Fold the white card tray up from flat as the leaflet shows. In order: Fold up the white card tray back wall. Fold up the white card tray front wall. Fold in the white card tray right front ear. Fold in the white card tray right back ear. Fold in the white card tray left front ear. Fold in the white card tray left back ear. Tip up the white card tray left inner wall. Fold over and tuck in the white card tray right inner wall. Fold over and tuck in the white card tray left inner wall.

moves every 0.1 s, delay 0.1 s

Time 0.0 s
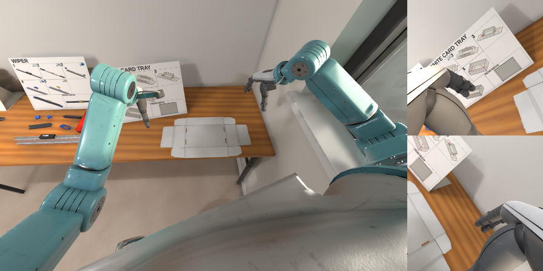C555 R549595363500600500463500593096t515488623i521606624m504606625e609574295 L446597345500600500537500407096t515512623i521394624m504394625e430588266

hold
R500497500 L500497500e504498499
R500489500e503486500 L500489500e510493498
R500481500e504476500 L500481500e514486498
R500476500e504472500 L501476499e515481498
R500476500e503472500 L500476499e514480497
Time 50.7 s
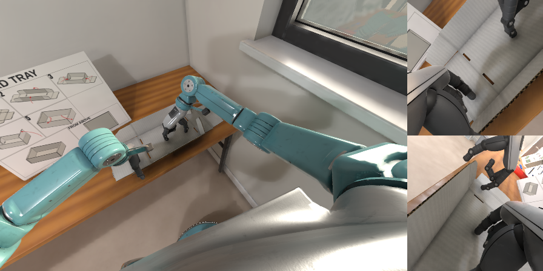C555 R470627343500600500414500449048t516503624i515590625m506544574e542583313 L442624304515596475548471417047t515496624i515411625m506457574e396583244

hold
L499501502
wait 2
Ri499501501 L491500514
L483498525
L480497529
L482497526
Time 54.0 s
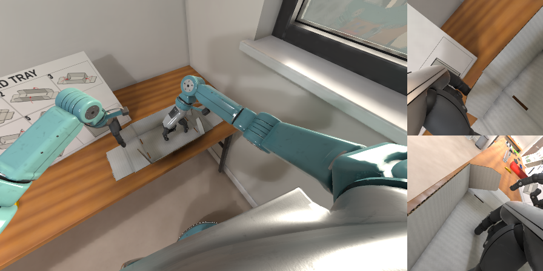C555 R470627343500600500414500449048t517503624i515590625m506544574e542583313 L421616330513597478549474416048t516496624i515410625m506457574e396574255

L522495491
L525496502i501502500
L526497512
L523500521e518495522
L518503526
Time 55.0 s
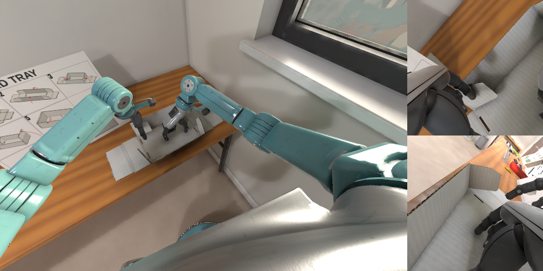C555 R470627343500600500414500449048t517504624i515590625m506544574e542583313 L439614338513596477549474417047t515496624i515411625m506457574e408572266

L498494497
hold
Ri499501499
Li500500499
L496496496500496500500t500497496i500505492
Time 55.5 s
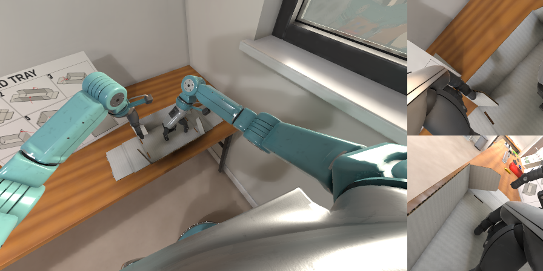C555 R470627343499600500414499449048t517503624i515590625m506544574e543583313 L439609336513597478549474417048t516496624i515411626m506457574e406572265

L490485487500490500500t500492489i500510483
L481485476500485500500t500489486i500508488
L474496466500483500500t500493497i500503500m500500499
L470507459499482500500t500489496i501509498m500500497e471505468
Rt497505501 L469510458499482501500t500500497i500500498m500499500e465494466
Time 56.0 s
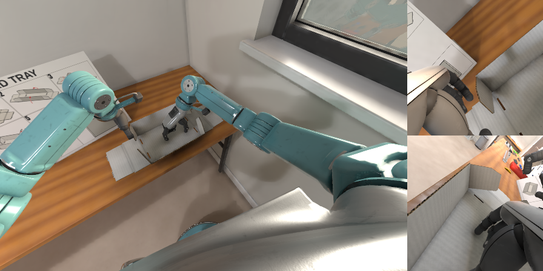C555 R470627343500600500414500449048t517503624i515590625m506544574e542583313 L431605324517597482566475429031t516485614i515421614m506457574e397574255

L469512459499483501500t500496495i501503497m500500499e463485465
L470517460499483500500t500492496i501507498m500500497e468488464
L476527468499483500500t501488497i502512497e481501469
L486541482499483500500t501491496i501509494m500500497e497514480
L494545493499483500500t500510499i499490498m500500504e507519490
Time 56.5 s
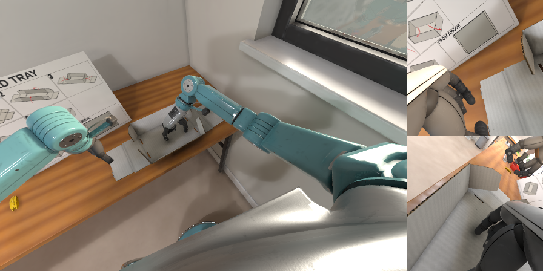C555 R470627343500600500414500449048t517503624i515590625m506544574e543583313 L417614305521597488584476452012t516472608i517434608m506457570e385572240

Rt497506500 L498538498500483500500e511517497
L499525500500486501500e509512500
Rt497505500 L500512501
hold
L499501501500500500500
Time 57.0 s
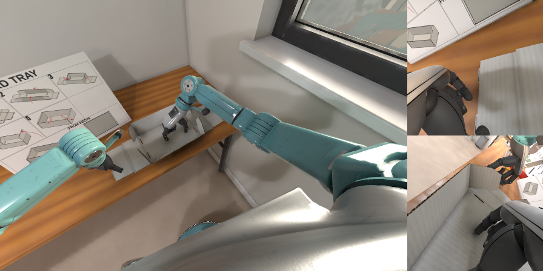C555 R470627343500600500414500449048t517504624i515590625m506544574e542583313 L417628303523597493593476472030t516484607i516422607m506457574e388578239

hold
hold
Ri499500501 L499505502
L499510501
Rt497506500 L499510501
L500506502
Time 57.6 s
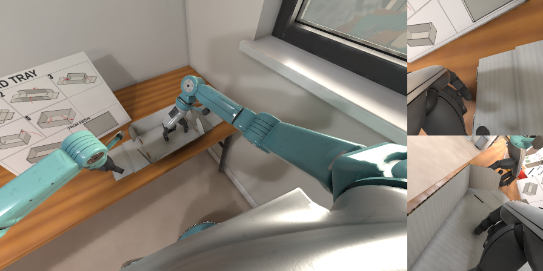C555 R470627343499600500414499449048t517504624i515590625m506544574e542583313 L416631303523597493593476472029t516484607i516423607m506457574e388578239

Ri499500500 L502503503
L504503504i500499501
L505503505
L505503505
Rt497507500 L504503503
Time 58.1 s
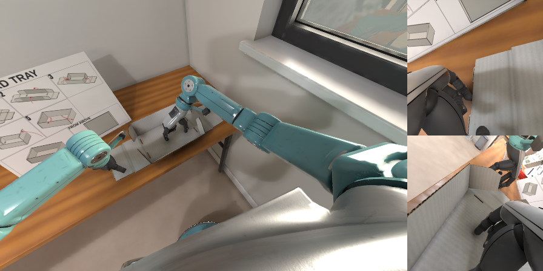C555 R470627343499600500414499449048t517504624i515590625m506544574e542583313 L418631305522597493593477472030t516484607i516422607m506457574e390579240

Ri499499499 L503502503
L502500503
Rt498508501 L502496503i500501501
L502491503
Rt498509501 L503487504i500503500
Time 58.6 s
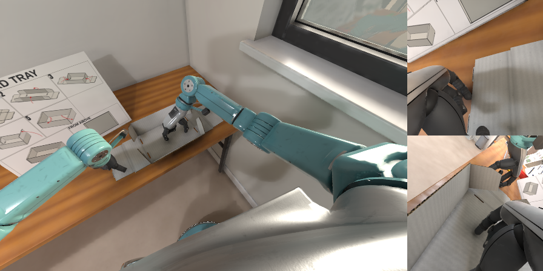C555 R470627343500600500414500449048t517504624i515590624m506544574e542583313 L418629305522597493593476472031t516484607i515420609m506457574e390579241

L505485506
L508483507i501504499
L511483509i501505499
Ri499499501 L513485511e502491516
L514489511i501507498e502489516
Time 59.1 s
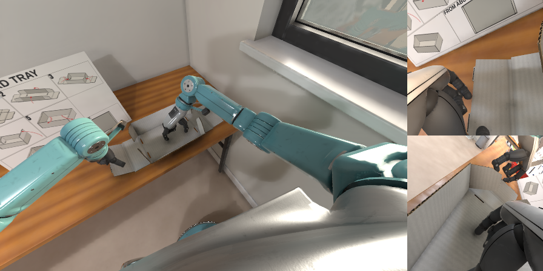C555 R470627343500600500414500449048t517503624i515590624m506544574e543583313 L421620307522597493594477473031t516484607i515419608m506457574e391576246

L513493510i501508498e503490514
L513496509i501507499e504493512
Ri500499500 L510498507e502494510
L507501505i501505500
L503501502499502499500
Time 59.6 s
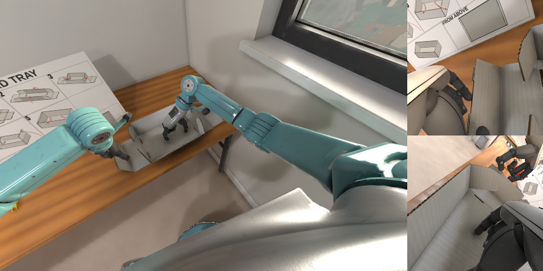C555 R470627343500600500414500449048t517504624i515590625m506544574e542583313 L425617310522597493593477472029t516484607i516424606m506457574e391572251

L497498497499506499500e492492495
L492495492500510499500i500501501
L487493490500513499500
L486494489499513499500i500500501
Ri500498501 L490496494500509500500i500499500
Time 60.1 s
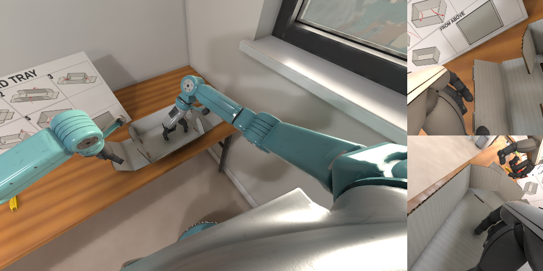C555 R470627343500600500414500449048t517504624i515590625m506544574e542583313 L421614306522597489587476457028t516484607i516425608m506457574e385568245

Li500497500
Rt497508500 L499501501
Ri500498500
hold
Lt500500501i499499502
Rt497508500 Lt501504508i498493510
Lt502513515i498483516
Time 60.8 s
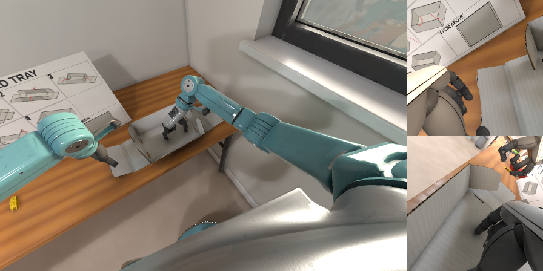C555 R470627343500600500414500449048t517504624i515590625m506544574e542583313 L420614305521597489586476454030t516484608i516421609m506457574e384567243

Lt500522514i500479513
Lt496522507i501485506
Lt500514502
Lt500505500i501496499
Ri500497500 Lt500503500
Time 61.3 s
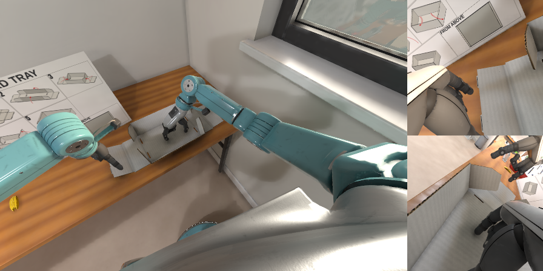C555 R470627343500600500414500449048t517504624i515590625m506544574e542583313 L420614305521597489586476454068t516510624i515399625m506457574e384567243

hold
hold
L506488502t500494502i500506502e500492508
Rt498509500 L513476502t500493502i500511502e499480515
L516469503500505502500t500493501i500508501e499471519
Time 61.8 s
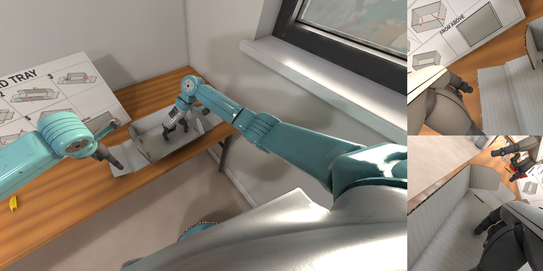C555 R470627343500600500414500449048t517503624i515590624m506544574e543583313 L422610305521597489586476454067t515509624i516398625m506457574e384563246

L516470504501510504500i500504500e499468518
Ri500497501 L517473509501514505500t500497500e502466520
Rt498510500 L517477515501516505500i500503500e506467521
L515486525502518506500t500493501i500508501m500500498e509476520
L511495531502518506500t500499500i499500500m500500501
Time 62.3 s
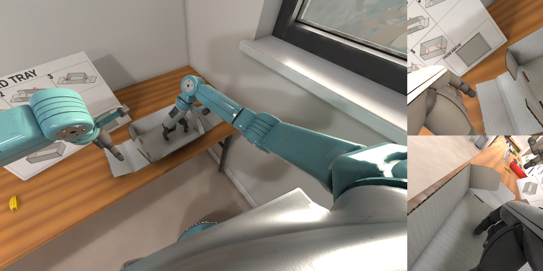C555 R470627343499600500414500449048t517504624i515590625m506544574e542583313 L430596309511599488576484436056t515502625i516407626m506457574e386548257

Ri500496500 L509500535502518506500t500495500i500503500m500500499
Rt498510500 L509502535503518506500t500502499i500496499m500500501
L509503535503518506500
L509503535503517506500
Rt498511500i500496501 L509503535503517506500
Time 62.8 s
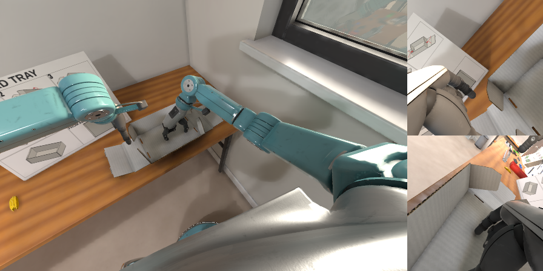C555 R470627343500600500414500449048t517504624i515590624m506544574e542583313 L435596325497599490555494417054t515500624i515407625m506457574e392546263

L509503535503518506500
Rt498512500i500495501 L508504535503518506500
L508504535503518506500
L508504534503518506500
L508504534503518506500
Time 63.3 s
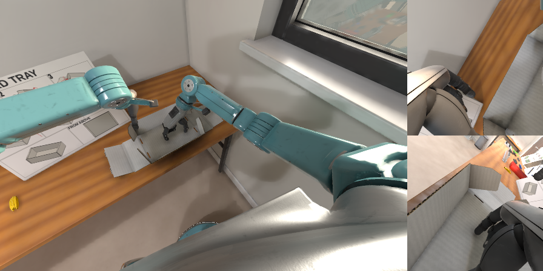C555 R470627343499600500414499449047t516505624i515590625m506544574e542583313 L439597344482598499523503403055t515501624i515406625m506457574e401545271

L508506534503518506500
L508510532504517506500
L506520524503517506500
Ri500495500 L504529516503518506500
Rt499511501 L502535508503516505500
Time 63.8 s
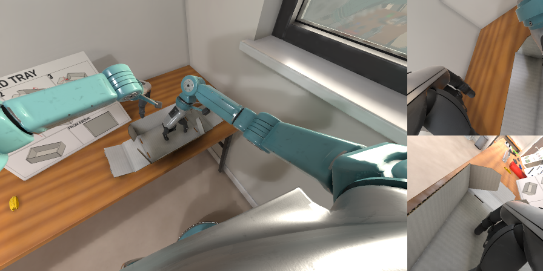C555 R470627343499600500414499449046t516505624i515590625m506544574e542583313 L443601359473596509494508400055t515501624i515406625m506457574e407547275

L500536502502513504500
L499530500501507502500e500512497
L499524501
R502513500 L500521502
L501520500501501500500
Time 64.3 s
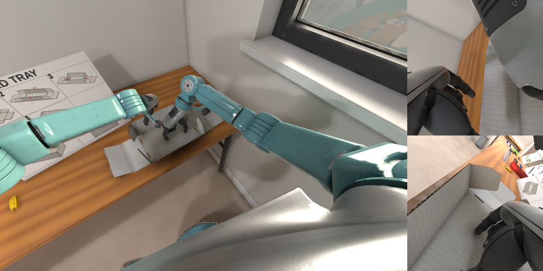C555 R470627343500600500414500449046t516505624i515590625m506544574e542583313 L443617361469594517475510404055t515501624i515406625m506457574e408556274

Rt498510500 L504514496504502499500
L509507492507504498500
L512504490510505497500
Rt498509500 L513504490511505496500
L512506492512504495500
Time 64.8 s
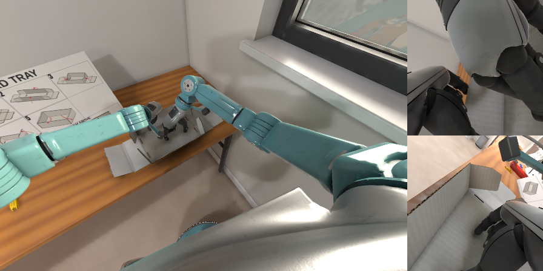C555 R470627343500600500414500449046t516506624i515590625m506544574e542583313 L447621358473592530471522407056t515501624i514404625m506457574e404562269

L511507493514503495500
Rt498508500 L508509495514502495500
L503510498512501496500i501501501e499521486
hold
L499511502502500499500t504498501i501502501
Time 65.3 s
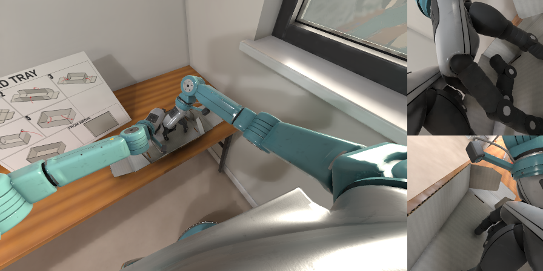C555 R470627343500600501414500449046t516505624i515590625m506544574e542583313 L452622356482584550470544415058t511503623i515404625m506457574e402571263

Ri501495501 Lt505498501
Rt499507500 L498511502t506497501i501503500
Lt508497501i502503500
hold
Rt498507500 Lt509496502i501503501
Lt510496502i501503501
L498513502t510496502
L498515502t511496501
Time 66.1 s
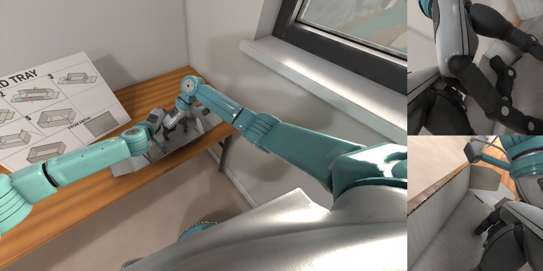C555 R470627343499600500414500449046t516505624i515589625m506544574e542583313 L452622356481585550470543415057t511503624i515405625m506457574e402571263

Ri501495500 Lt506496501i501504501
Lt504493501i500508501m500500498
R502514501i502495500 L498515502t504490501i501511501m500500497
L498515502m500500497
Lt505493501i502508501m500500497
Ri501495501 Lt505499501i501505501m500500497
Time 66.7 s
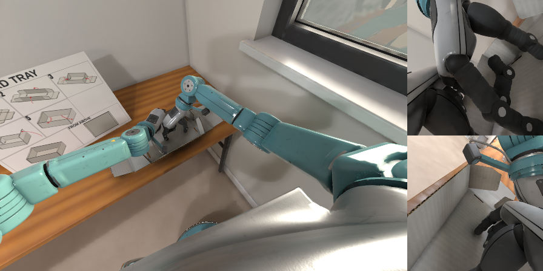C555 R470627343500600501414500450047t516505624i515590624m506544574e542583313 L452622356482584551470544415048t510495625i514408625m506456571e403572263

R500501502499501500500t498506501i501498502 Lt505503501i501502501m500500497
R501495501498507499500 L498514501t505505500i501501501m500500497
R501488500498514498500t499502501 L498515500i502501501m500500499
R501479500499519498500t500494500i499502499 L498516500t506505500m500500501
R500472502499520498500t501494499i499502499 Lm500500502
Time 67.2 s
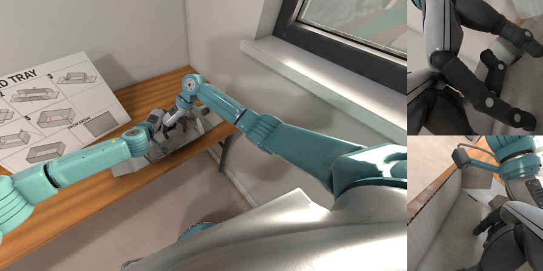C555 R471624343502600499408501462041t514510625i516588626m506544574e545584312 L452622356482584551470545415050t509495625i513405625m506456567e403572262

R499469503498520498500t501500493i499496490 Lm500500502
R498469503498520497500t501509485i500489482 Lt506504500i502504500
R500468504498520498500t501510487i499495489 Lt505503500i501505500
R502467507498520499500t500505498i499503500m500500499 Lm500500499
R509471514499521500500t499503496i499505496m501500500 Lt503500500i500504500
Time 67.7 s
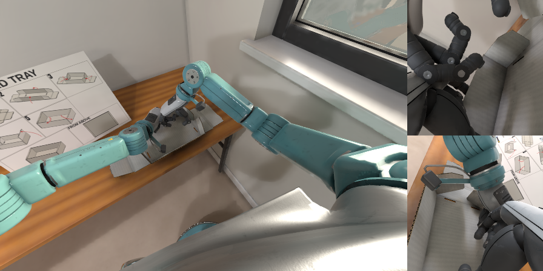C555 R472607343505600495400505499029t516516612i516575614m506544574e550584314 L452623356484586549470543415048t510495625i514408625m506456569e402571262

R518489517497520497500t499500495i499505493m500500501 L499515500t505502500i501503500
R524499520498520497500t499499496i499502494m500500501 Lt506503500m500500501
R526503519498520498500t501499497 L498515500i502502501m500500502
R526505519498520498500 Lt506504500
R525506519498519497500i500499500 Lm500500502
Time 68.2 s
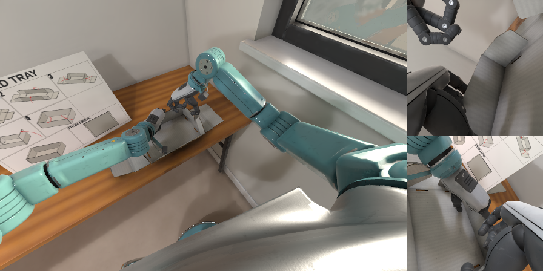C555 R484604352506599489407510535030t516516607i516579607m506544575e557584314 L452623356482585550471544415048t510495624i514406625m506457570e403572262

R525505519499519497500 L499516500
R526505519499520497500 Li501503501m500500502
R526505519498520497500
R525506519498519497500
R525506519499519497500
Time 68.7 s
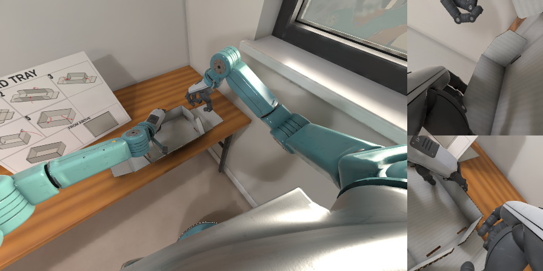C555 R498606361507599484425515565030t516516607i516578607m506544575e564584313 L452623356482584550471544415049t509495624i513405625m506457573e403572262

R526506519499519497500 Lt506505501
R526505519498519498500
R525506519498520498500
R523510518499520497500 Lm500500501
R521515516499519497500
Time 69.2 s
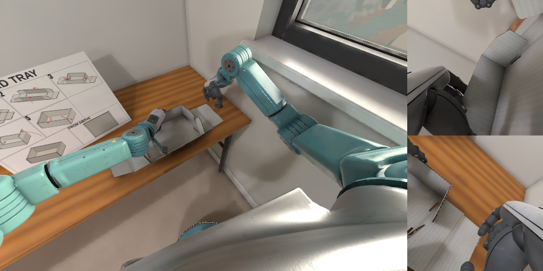C555 R511609370504598480453520586030t516516607i516578607m506544575e568584312 L452623356481585550471544415049t509495624i513405625m506457573e403572262

R515523512499519497500
R508529508499520497500
R502532504499519497500
R501532502498519497500
R500527501498519497500
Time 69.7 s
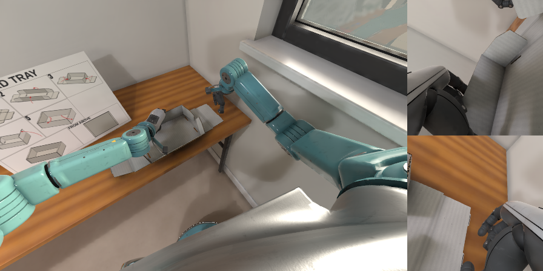C555 R516623373501597476487524596030t516516607i516578607m506544575e566588309 L452623356481585550471544415049t509495624i513405625m506457573e403572262

R499519501499518498500
R499511501500512498500
hold
hold
hold
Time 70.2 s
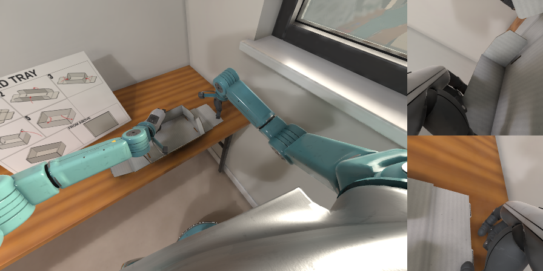C555 R516628373499597475505525597030t516516607i516578607m506544575e563590308 L452623356481585550471544415049t509495624i513405625m506457573e403572262

R499506502
R499511502500500501500
R498511502
R498506501
R496503500
R495503498
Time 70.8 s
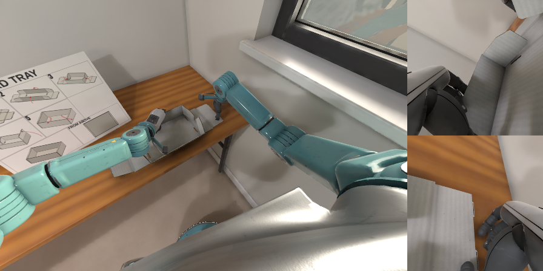C555 R515631373498597476504524597029t516516607i516577607m506544575e562591307 L452623356481585550471544415049t509495624i513405625m506457573e403572262

R495503498i500501501
R495503498
R496503499
R497502499
R497500499
